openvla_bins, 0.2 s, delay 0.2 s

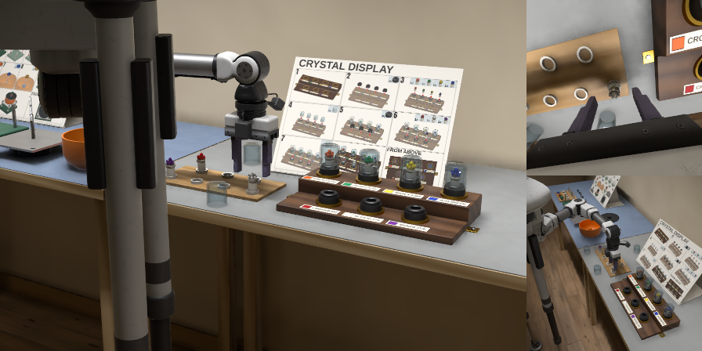R -25 -15 1712, 0 95 30, 87 15 -48, 62. Base. Camera 1355, 0 -96 -29

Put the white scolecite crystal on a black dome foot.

128 132 129 128 128 128 96 128 128 128
